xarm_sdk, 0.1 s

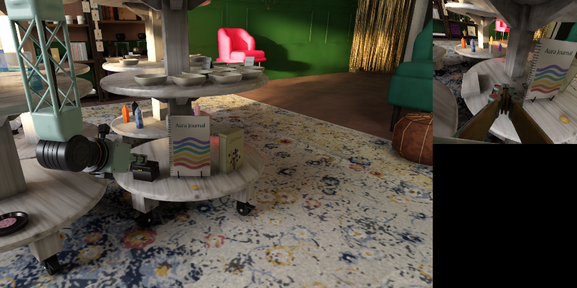R 587 740 256, 75 50 -43, 56 -83 0, 0. Base. Camera 209 -121 646, 59 72 -35, 77 -64 -1
arm.set_servo_cartesian([587.1, 739.9, 256.3, 179.8, -64.4, 34.2])
arm.set_gripper_position(0)
base.move(0.0, 0.0, 0.0)

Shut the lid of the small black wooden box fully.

arm.set_servo_cartesian([586.3, 738.8, 255.8, 179.9, -64.1, 34.2])
base.move(-0.2, 0.0, 0.0)
